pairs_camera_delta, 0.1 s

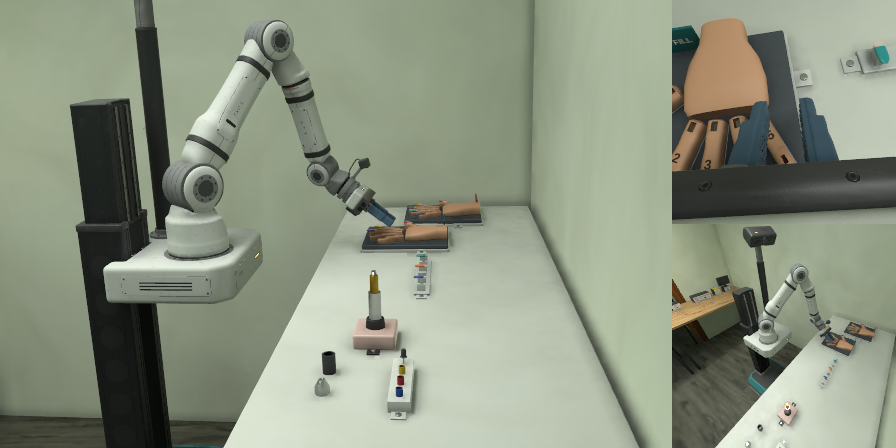R 143 -10 2022, 80 60 -2, -22 25 -94, 24. Base. Camera 581, -4 -97 -25

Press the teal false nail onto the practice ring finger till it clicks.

position x=+22 y=+12 z=-48 rotation rx=-0.1 ry=-1.9 rz=-0.8
